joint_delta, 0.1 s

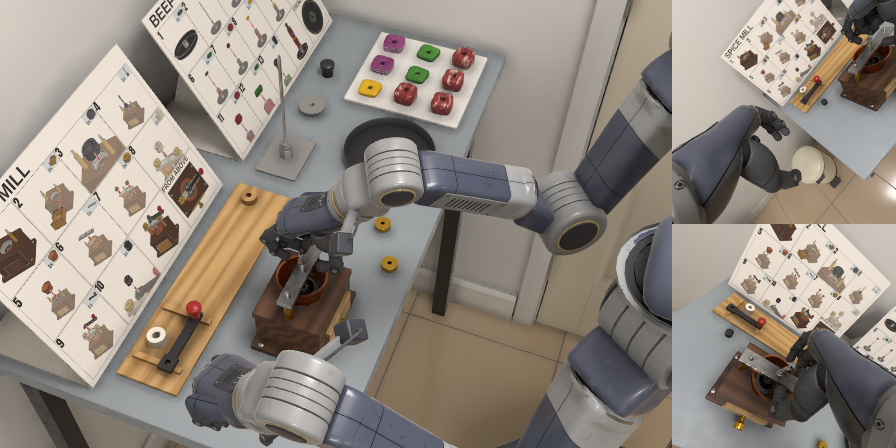R joints -39 36 1 82 -19 -85 34, 523 79 138, 0 7 -100, 100 1 0, 23, tips 16 20 106, 16 73 108, 6 43 74, -10 40 65, -21 39 59. L joints 54 39 -26 102 44 -103 -25, 474 351 213, 0 0 -100, -94 34 0, 52, tips 15 -13 124, 23 -80 126, 6 -80 125, -10 -40 66, -22 -39 60. Torso joints 681. Base. Camera 193 744 1127, 25 -59 -77, -93 -38 -1

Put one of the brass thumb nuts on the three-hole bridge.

R508532499536503438465501t500500500i500500500m500501499r500500500l500500500 Lt500500500m500500500r500500500l500500500 B500500500
